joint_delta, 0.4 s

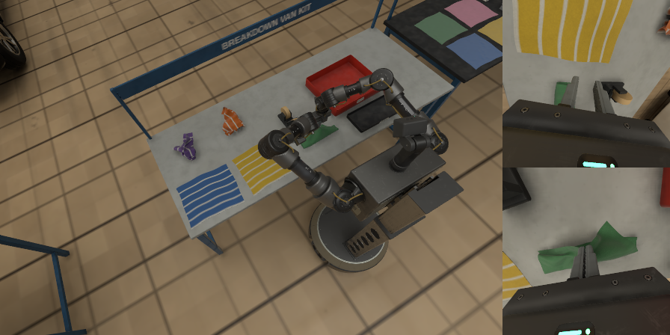R joints 117 -5 -125 82 -56 31 1, 552 -12 71, 1 0 -100, -4 -100 0, 2. L joints 127 29 -117 125 -67 0 93, 514 207 146, 37 1 -93, 93 1 37, 28. Torso joints 605. Base. Camera -134 696 1407, 43 -15 -89, -48 -87 -9

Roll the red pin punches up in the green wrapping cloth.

R497495493481500509488501 B500500500
